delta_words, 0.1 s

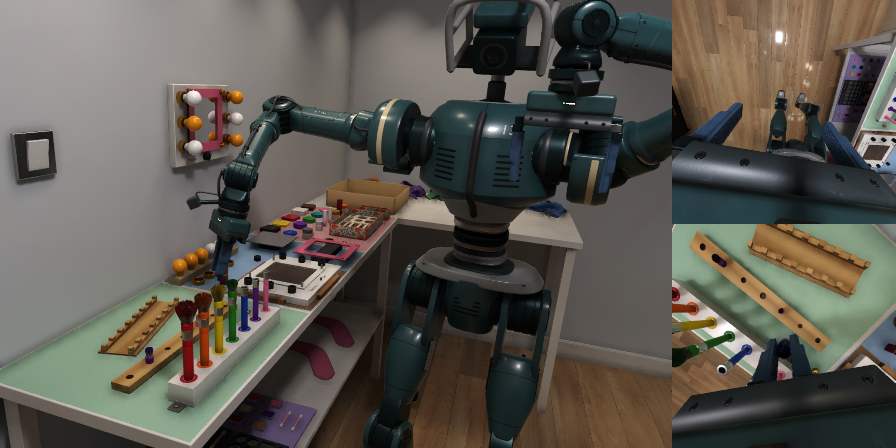R -239 411 1039, -21 97 -14, -53 1 85, 17. L 329 119 716, 0 100 0, -88 0 48, 110. Base. Camera 556, 1 27 96, 100 -5 0

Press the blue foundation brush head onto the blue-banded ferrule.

R right 31 up 19 near 34 tipnear 1 ccw 9 tipleft 1 close 17 L right 0 B500500500
